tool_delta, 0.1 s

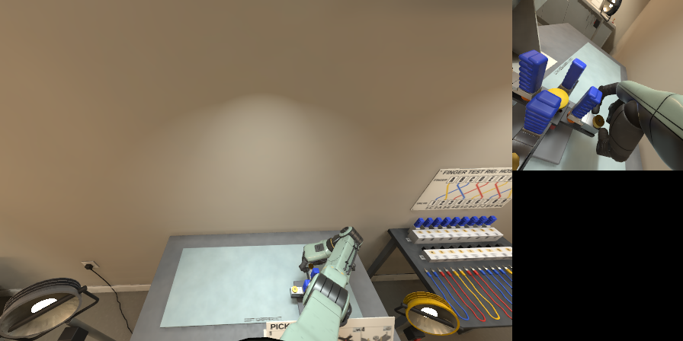R 262 901 437, -1 100 0, -100 -1 9, 6, tips 7 38 128, 38 74 130, 8 52 84, -14 50 75. Base. Camera 1010, 0 60 80, 100 0 0

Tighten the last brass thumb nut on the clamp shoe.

R500500500500500500494t506510498i495490497m500500500r500500499 B500500500
